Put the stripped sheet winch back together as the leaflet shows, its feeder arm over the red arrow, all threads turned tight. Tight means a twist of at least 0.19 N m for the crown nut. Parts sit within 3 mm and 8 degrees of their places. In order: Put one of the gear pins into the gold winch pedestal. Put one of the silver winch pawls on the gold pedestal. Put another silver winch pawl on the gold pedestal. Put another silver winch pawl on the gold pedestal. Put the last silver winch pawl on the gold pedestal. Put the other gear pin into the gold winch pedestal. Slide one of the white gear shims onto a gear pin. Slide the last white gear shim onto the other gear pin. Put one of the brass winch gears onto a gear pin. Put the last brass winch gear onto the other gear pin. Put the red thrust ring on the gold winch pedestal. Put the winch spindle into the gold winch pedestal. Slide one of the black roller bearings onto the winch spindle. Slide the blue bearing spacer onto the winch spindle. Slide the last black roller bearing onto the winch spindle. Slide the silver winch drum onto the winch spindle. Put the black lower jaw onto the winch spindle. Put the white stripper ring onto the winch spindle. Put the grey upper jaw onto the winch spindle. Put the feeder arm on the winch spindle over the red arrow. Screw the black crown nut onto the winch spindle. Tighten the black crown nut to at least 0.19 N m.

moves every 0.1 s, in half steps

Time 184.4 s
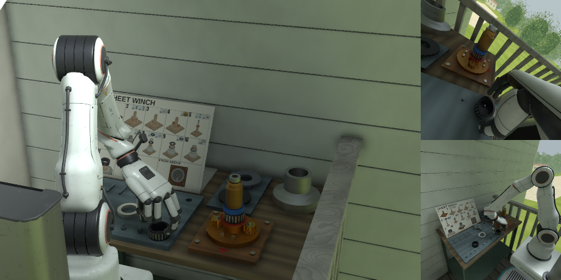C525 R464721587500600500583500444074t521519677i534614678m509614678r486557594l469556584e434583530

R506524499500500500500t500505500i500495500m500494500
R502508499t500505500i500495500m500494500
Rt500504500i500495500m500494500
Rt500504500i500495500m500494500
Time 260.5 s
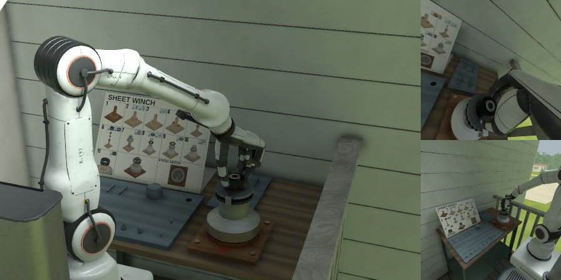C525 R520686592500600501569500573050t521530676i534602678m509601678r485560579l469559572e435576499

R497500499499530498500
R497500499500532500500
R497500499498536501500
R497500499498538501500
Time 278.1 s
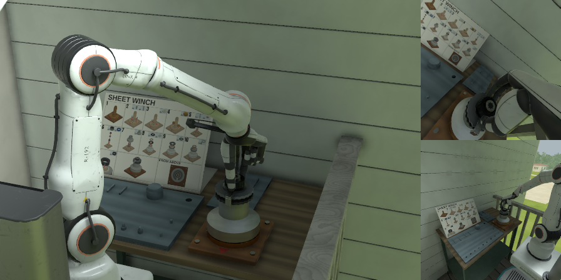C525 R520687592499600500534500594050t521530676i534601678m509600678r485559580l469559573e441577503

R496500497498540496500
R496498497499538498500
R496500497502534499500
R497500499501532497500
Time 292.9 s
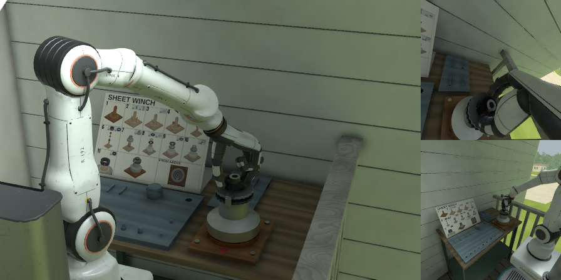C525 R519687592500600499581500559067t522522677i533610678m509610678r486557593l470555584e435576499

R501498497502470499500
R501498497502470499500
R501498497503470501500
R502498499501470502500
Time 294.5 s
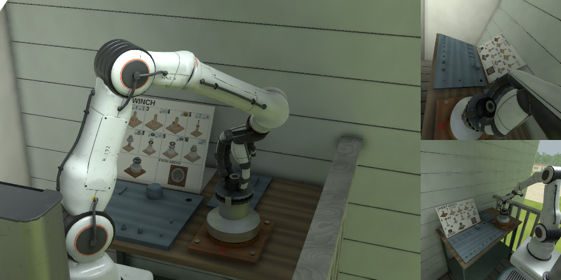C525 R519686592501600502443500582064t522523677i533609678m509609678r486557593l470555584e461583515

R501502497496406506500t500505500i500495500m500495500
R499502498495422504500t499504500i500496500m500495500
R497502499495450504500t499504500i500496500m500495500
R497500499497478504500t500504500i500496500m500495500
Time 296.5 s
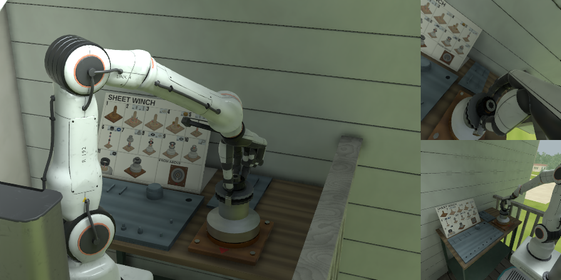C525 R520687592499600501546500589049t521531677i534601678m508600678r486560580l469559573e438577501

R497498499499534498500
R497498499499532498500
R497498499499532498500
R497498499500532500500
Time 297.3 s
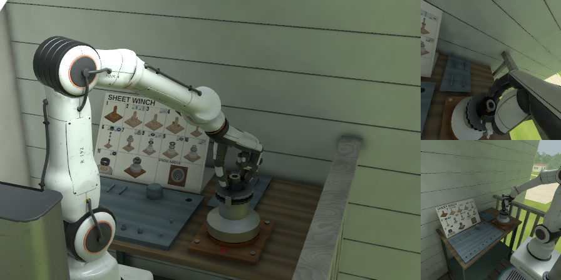C525 R520687592500600500581500559049t521531677i534602678m508601678r485560580l469559573e435576499

R498498501500536500500
R498498501498546501500
R498498501498558501500
R498498501499564498500
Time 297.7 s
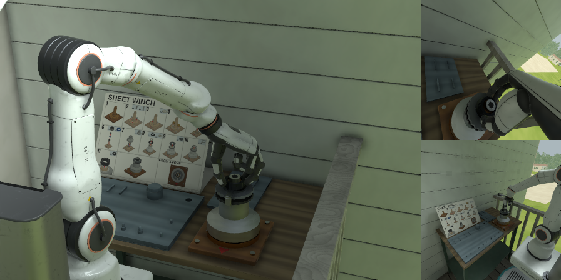C525 R520687592500600500597500525049t521531677i534602678m508601678r485560580l469559573e437577502

R498498501499572498500
R498498501498586501500
R501498502498598501500
R501498502498604501500
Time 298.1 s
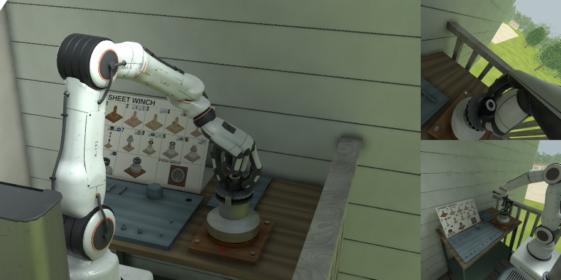C525 R520687592501600501593500464049t521530677i534601678m508600678r485560580l469559573e443579515

R500498500498604501500
R500498500496606502500
R500498500496602502500
R500498500499584503500
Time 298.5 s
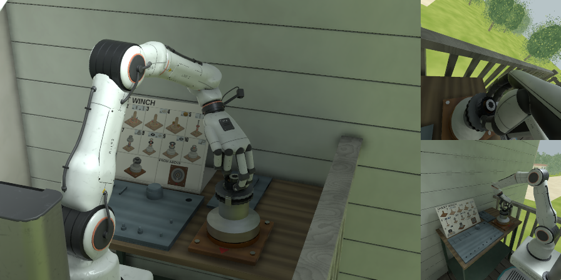C525 R519687592501600499541499409049t521531677i534601678m508600678r485560580l469559573e454587535

R500498500501560502500
R500498500501530502500
hold
R499496498
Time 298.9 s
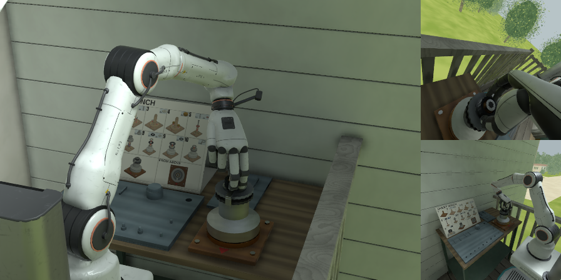C525 R519687592500600499515499401049t521531677i534601678m508600678r485560580l469559573e459591540

R499496498500500500500
R499498498500506500500
R499498498500520500500
R499496498500532500500
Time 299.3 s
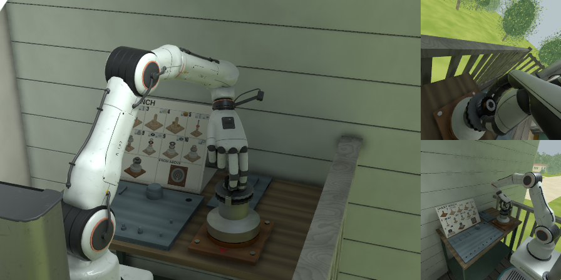C525 R519687592500600499509499400049t521531677i534601678m508600678r485560580l469559573e460592541

R499496498500536500500
R499498498500538500500i498489498m501489497r500501499
R499496498500538500500
R499496498501536502500
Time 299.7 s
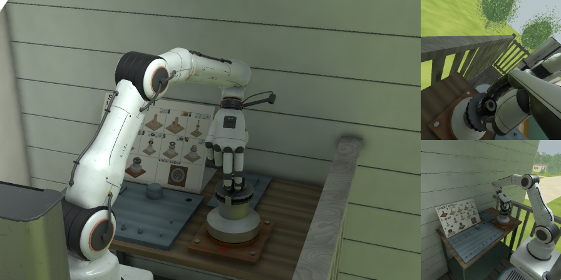C525 R519687592500600498482498402049t519531677i534601678m509601678r486561580l469559572e465596544

R499498498501538502500t507521496
R499498498500536500500
R499498498502526499500
R499498498503518501500
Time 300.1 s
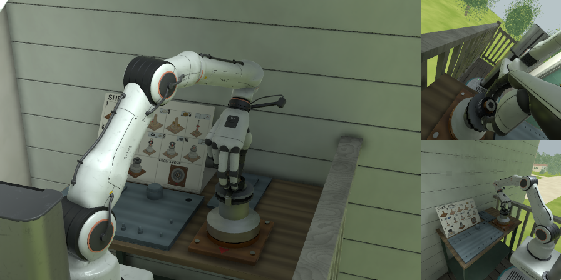C525 R520687592500600498460498408049t517531677i534601678m510601678r486561580l469559572e469599545

R497498499500496500500t510521496m499488496
hold
R499498498
R501498497500502500500
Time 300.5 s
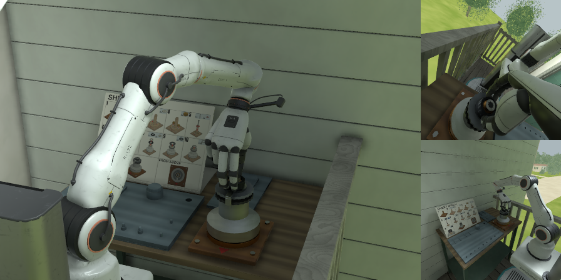C525 R519687592500600498462498407049t520530677i534601678m509601678r486561580l469559572e468599545

hold
Rt505513498i498493499m499493498
R501500497t501502500i500499500m500499500
Rt500499500i500501500m500501500
Rt500499500i500501500m500501500
Rt501498500i500502500m500502500
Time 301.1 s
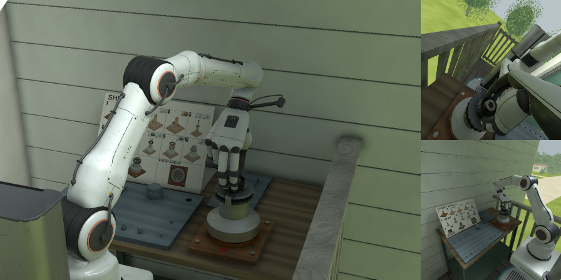C525 R519687592500600498462498408053t519528677i534603678m509602678r486561580l469559572e469599545

Rt501498500i500503500m500502500
Rt501494500i500507500m500507500r500499502l501498503
Rt501492500i500509500m500510500r500499505l501496504
Rr500496507l501498507
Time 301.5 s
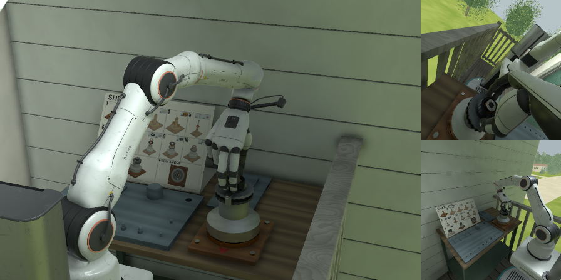C525 R520687592500600498462498408063t520524677i534608678m509608678r486560581l469558574e469599545

Ri499503500r500498508l501499505
Rt501501500i499499500m500499500r500500505
R497486499t501499500i500501500m500500499r500501505l500500502
R496468497t501500500i500500499m500499500r500500503l500500502
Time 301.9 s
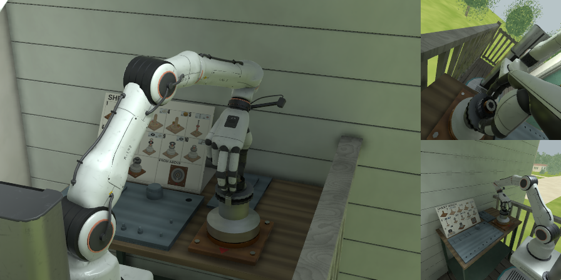C525 R519687592500600498462498408071t521520677i534613678m509613678r486558590l470556580e468599545

R495446489t500497500i500503500m500503500r500500503l500500502
R492430477t500500499i500501500m500501500r500499502l501500503
R487430462t500497500i500503500m500503500
R480442448t500499500i500500499m499500500
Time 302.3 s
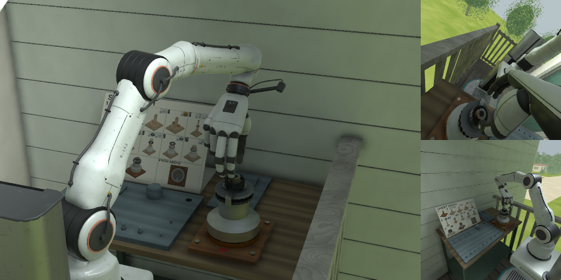C525 R518675589500600499462499408074t521519676i534615678m509614678r486557593l470556583e465593539

R479460446t500497500i500502500m500503500
R482476451
R487492468
R495498485
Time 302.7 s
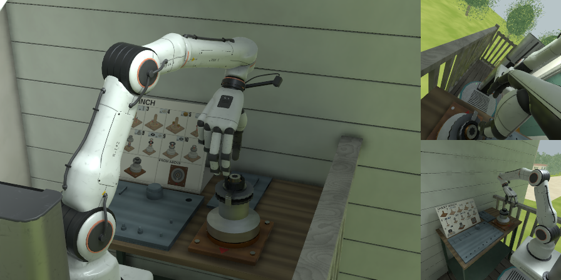C525 R514667579500600499462499408080t521516676i534617678m509617678r486557594l470556584e460587531

hold
R499500498
hold
hold
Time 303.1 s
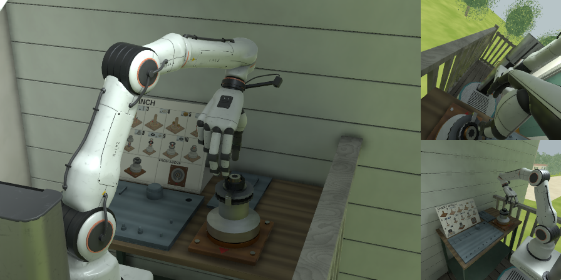C525 R514667578500600498461498408080t521516676i534617678m509617678r486557594l470556584e460587531

hold
hold
hold
hold
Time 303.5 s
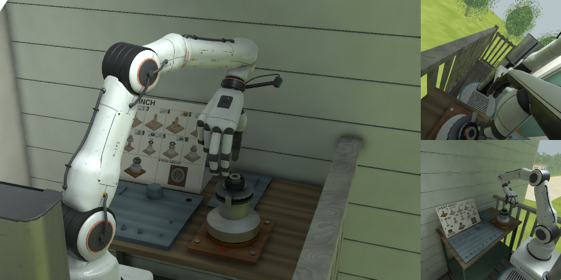C525 R514667578500600498462498408080t521516676i534617678m509617678r486557594l470556584e460587531

hold
hold
hold
hold
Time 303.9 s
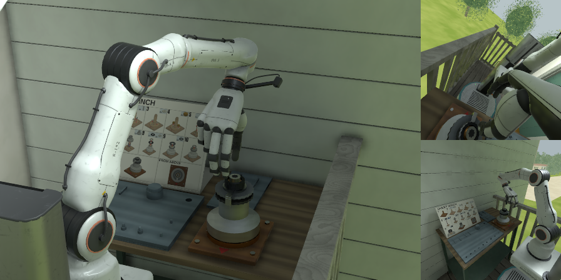C525 R514667578500600498462498408080t521516676i534617678m509617678r486557594l470556584e460587531

done
